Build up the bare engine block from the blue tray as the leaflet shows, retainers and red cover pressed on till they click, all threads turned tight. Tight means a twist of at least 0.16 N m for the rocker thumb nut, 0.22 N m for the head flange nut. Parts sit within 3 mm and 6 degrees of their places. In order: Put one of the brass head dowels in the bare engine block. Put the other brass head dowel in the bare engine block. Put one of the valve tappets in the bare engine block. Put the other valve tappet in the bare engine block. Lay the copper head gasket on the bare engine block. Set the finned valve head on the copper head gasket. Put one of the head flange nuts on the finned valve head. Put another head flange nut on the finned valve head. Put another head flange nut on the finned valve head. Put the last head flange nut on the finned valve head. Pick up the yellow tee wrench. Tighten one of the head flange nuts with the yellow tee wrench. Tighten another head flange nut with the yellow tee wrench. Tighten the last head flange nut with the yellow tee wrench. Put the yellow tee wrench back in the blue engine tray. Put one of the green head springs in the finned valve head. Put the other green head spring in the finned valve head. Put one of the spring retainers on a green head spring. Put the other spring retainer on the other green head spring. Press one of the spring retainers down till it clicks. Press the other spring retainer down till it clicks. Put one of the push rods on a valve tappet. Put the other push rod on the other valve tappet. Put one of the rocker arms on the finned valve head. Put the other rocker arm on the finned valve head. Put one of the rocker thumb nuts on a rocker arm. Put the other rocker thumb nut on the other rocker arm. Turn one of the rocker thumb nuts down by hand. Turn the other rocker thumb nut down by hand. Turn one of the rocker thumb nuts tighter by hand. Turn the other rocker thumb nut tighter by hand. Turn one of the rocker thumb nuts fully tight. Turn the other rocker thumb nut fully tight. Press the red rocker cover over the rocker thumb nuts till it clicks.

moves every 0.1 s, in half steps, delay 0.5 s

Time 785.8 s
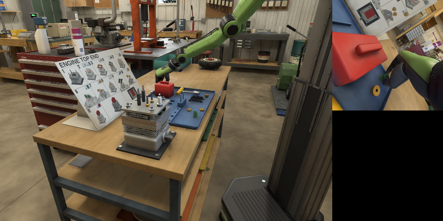C525 R493596552496595531400495503006t515530624i516560625m507544571r490540562e580511526

R500496500m500500497r500501498
R500492500
R500486500m500501498r500501499
R500482500500502500500
R500476500
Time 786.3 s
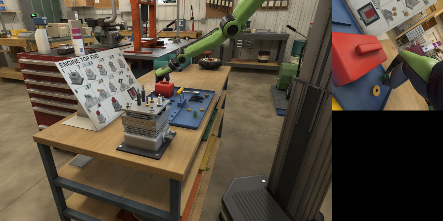C525 R493596552496595531400495503007t515530624i516560625m507544567r490541558e580511526

R499472498500502500500
R499480498500502500500
hold
hold
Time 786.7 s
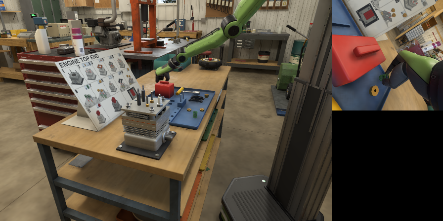C525 R493594552496595531400494503007t515530624i516560625m507545564r490542556e581512527

hold
hold
hold
R497474499500502500500
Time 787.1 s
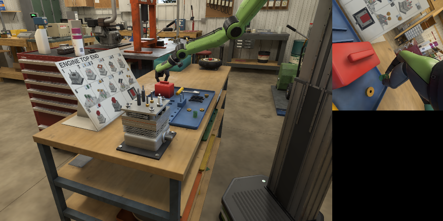C525 R493589552496595531400495505007t515530624i516560625m507545564r490542556e585513529

R491446492500504500500
R487428473
R482426449499498496500
R474438426499490496500
R467454410499482496500
R465466402499478496500
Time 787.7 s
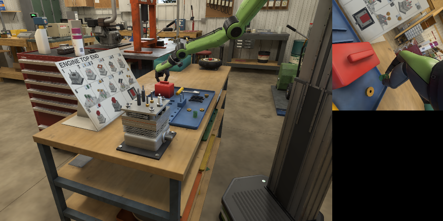C525 R492588552496595531400495505007t515530624i516560625m507545564r490542556e585513529

R465468402499478496500
R467466403499476498500
R468462405500476500500
R470458405500476500500
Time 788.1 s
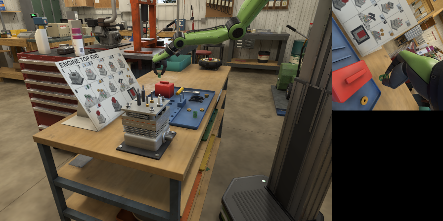C525 R488572540497595531400496502007t515530624i516560625m507545564r490542556e585515526

R472456406500474500500
R474454405502474499500
R477450407501474502500
R479446408501474504500
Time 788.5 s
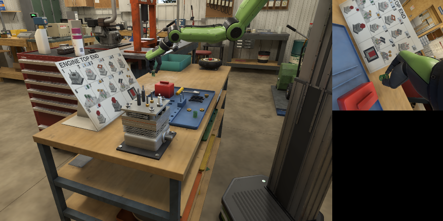C525 R480564520493595530401498485007t515530624i516560625m507545564r490542556e579514515

R482446409501474504500
R482444411501474504500
R486448416501476504500t502509497m500500499r500501499
R489462432501480504500
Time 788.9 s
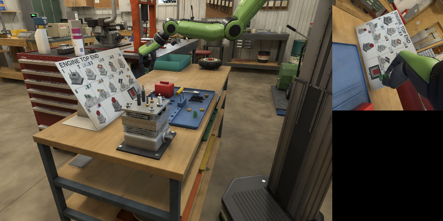C525 R475556502489595529405498469007t515530624i516560625m507545564r490542556e575513507

R493478452501486502500
R498492475500492500500
Rt499508498
hold
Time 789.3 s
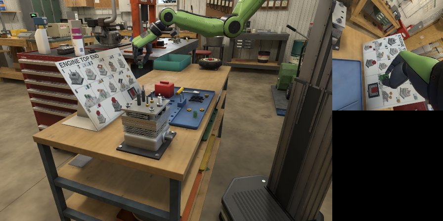C525 R470544483481594528413497451007t515530624i516560625m507545564r490542556e571509496

R500500500
hold
B500500494
B500500484
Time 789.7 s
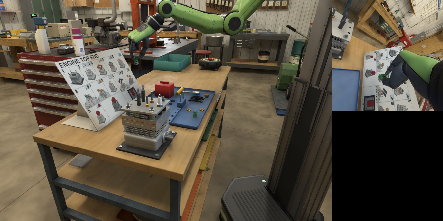C525 R469539472476593527419496442006t517531624i516561625m507545563r490543555e568507490

B500500471
R501500504500500500500 B500500460
B500500450
R501500504 B500500441
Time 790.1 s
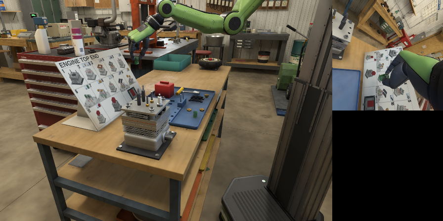C525 R469539472476593527419496442007t516531624i516560625m507545563r490543555e568507490

B500500434
B500500428
B500500424
B500500421
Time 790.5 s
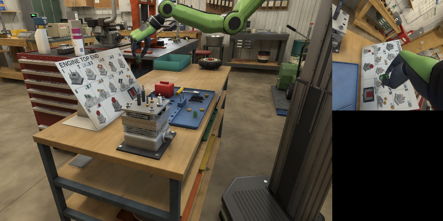C525 R470539486478593529414496448007t516531624i516560625m507545563r490543555e571507496

R503498501 B500500420
B500500422
B500500425
B500500430
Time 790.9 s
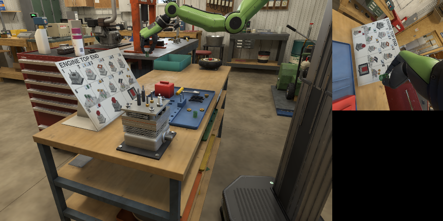C525 R479539524485593533405496468007t516531624i516560625m507545563r490543555e581507514

B500500436
R497500499 B500500444
B500500454
B500500465
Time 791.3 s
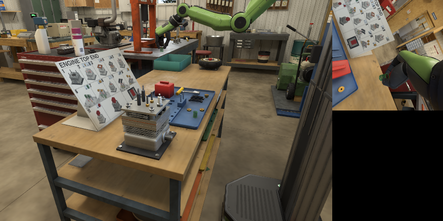C525 R496539558492593535401496489007t516531624i516560625m507545563r490543555e592507525

B500500476
R499500498 B500500488
R497500497 B495500497
R497500499 B483500500
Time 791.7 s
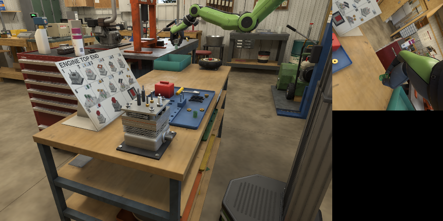C525 R519539587500593536401496510007t516531624i516560625m507545563r490543555e607507536

B471500501
B469500500
B478500500
B492500502
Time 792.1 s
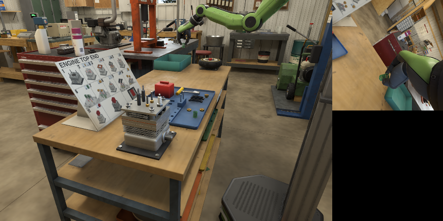C525 R527539595502593536401496516007t516531624i516560625m507545563r490543555e610507538

B500500509
B502500518
B501500527
R504494492 B500500535
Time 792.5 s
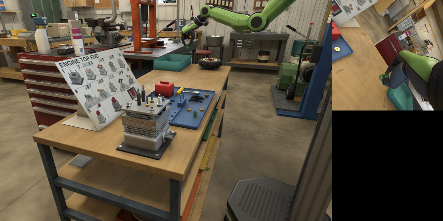C525 R535539589502593536401496515007t516531624i516560625m507545563r490543555e618507532

B499500544
B499500552
R494502502 B500500559
B501500565
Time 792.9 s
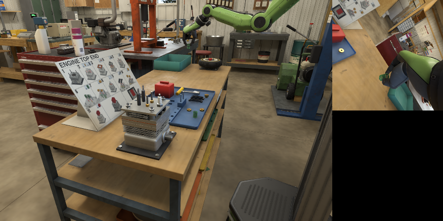C525 R531540585501593535401496512007t516531624i516560625m507545563r490543555e616507529

R499500498 B500500570
B500500575
B500500578
R499498498 B500500581
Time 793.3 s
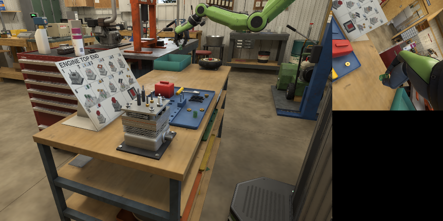C525 R516539565495593535400496498007t516531624i516560625m507545563r490543555e606507522

B500500583
B500500584
B500500583
R501498497501498502500 B500500582
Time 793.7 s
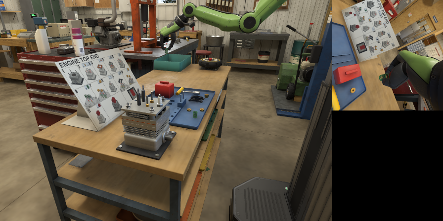C525 R498539537489593534402496480007t516531624i516560625m507545563r490543555e596507513

B500500580
R502500499500500500500 B500500576
B500500571
R501500502 B500500566
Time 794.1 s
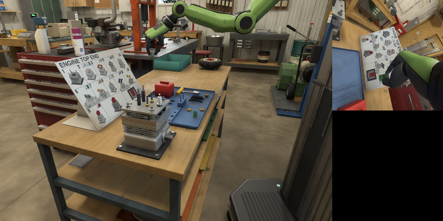C525 R482539496481593530410496457007t516531624i516560625m507545563r490543555e584507496

B500500559
B500500552
B500500544
R501500502 B500500536
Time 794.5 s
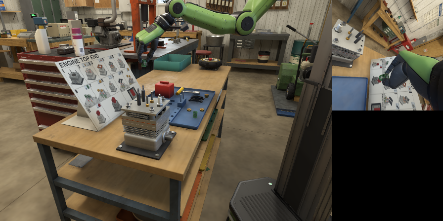C525 R478539449473593524425496434007t516531624i516560625m507545563r490543555e575507474

B500500528
B500500519
B500500510
R501500502
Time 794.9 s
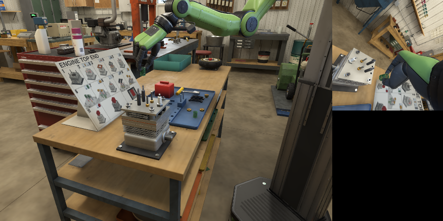C525 R481539421470593520436496424007t516531624i516560625m507545563r490543555e574507463

hold
hold
hold
hold
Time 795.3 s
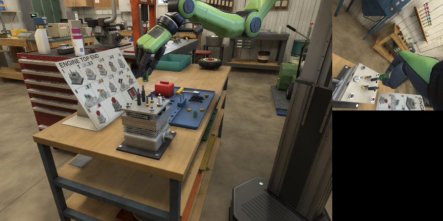C525 R485539406468593517442496418007t516531624i516560625m507545563r490543555e573507456

R503508495500498500500
R505514490
R504512492500498500500
hold
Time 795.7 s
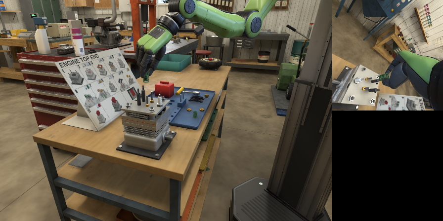C525 R485539406468593517443496418007t516531624i516560625m507545563r490543555e574507455

hold
hold
hold
hold
hold
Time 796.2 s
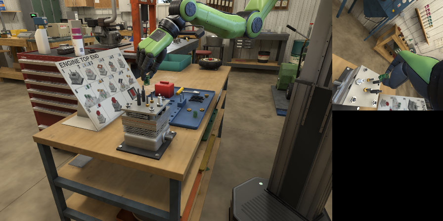C525 R486541404468593517444496417007t516531624i516560625m507545563r490543555e574507455

R501498497
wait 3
R498504501497504497500
R497508499494508494500
R497520499496508495500
R499532498
R500534500
R502526499
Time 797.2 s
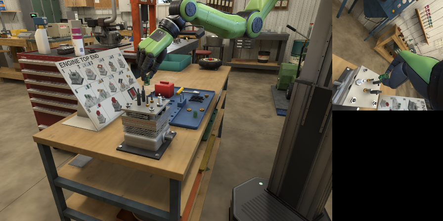C525 R486541404469594516443495418007t516531624i516560625m507545563r490543555e574507455

R502514499
hold
R500500500
hold
